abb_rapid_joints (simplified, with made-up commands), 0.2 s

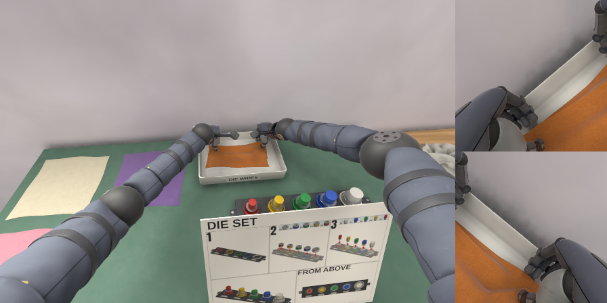R joints 77 17 -116 46 75 -19 39, 743 -140 36, 10 8 -99, 97 22 11, 25, tips 15 27 125, 21 67 126, 4 67 126, -12 67 122, -28 69 109. L joints 50 4 -49 49 14 -48 40, 726 48 36, 11 -6 -99, -99 5 -12, 25, tips 15 -27 124, 21 -67 125, 4 -67 125, -12 -67 122, -28 -70 109. Torso joints 802. Base. Head 0 48. Camera 129 0 662, 67 0 -74, 0 -100 0
T_ROB_R: MoveAbsJ [76.7,17.2,-116.0,46.3,74.6,-18.6,39.5], v10, fine, tool0;
T_ROB_R: g_MoveTo 24.5;
T_ROB_R: Set_thumb [14.6,27.1,124.7];
T_ROB_R: Set_index [21.1,66.6,125.5];
T_ROB_R: Set_middle [4.2,66.7,125.6];
T_ROB_R: Set_ring [-12.3,67.3,121.7];
T_ROB_R: Set_little [-27.5,69.4,109.4];
T_ROB_L: MoveAbsJ [50.4,3.8,-49.3,48.9,14.2,-47.9,39.6], v10, fine, tool0;
T_ROB_L: g_MoveTo 25.3;
T_ROB_L: Set_thumb [14.9,-26.6,124.2];
T_ROB_L: Set_index [21.0,-67.2,125.1];
T_ROB_L: Set_middle [3.8,-66.8,125.1];
T_ROB_L: Set_ring [-12.5,-67.3,121.5];
T_ROB_L: Set_little [-28.0,-70.0,109.3];
Set_torso [802.3];
Set_base [0.0,0.0,0.0];
Set_head [0.0,48.1];

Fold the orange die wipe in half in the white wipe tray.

T_ROB_R: g_MoveTo 26.2;
T_ROB_R: Set_thumb [14.8,26.7,124.7];
T_ROB_R: Set_index [21.1,66.8,125.5];
T_ROB_R: Set_middle [4.2,66.9,125.6];
T_ROB_R: Set_ring [-12.3,67.6,121.7];
T_ROB_R: Set_little [-27.5,70.2,109.4];
T_ROB_L: g_MoveTo 26.6;
T_ROB_L: Set_thumb [15.0,-26.8,124.3];
T_ROB_L: Set_index [21.0,-67.6,125.1];
T_ROB_L: Set_middle [3.8,-67.4,125.0];
T_ROB_L: Set_ring [-12.5,-68.1,121.5];
T_ROB_L: Set_little [-28.0,-70.5,109.3];
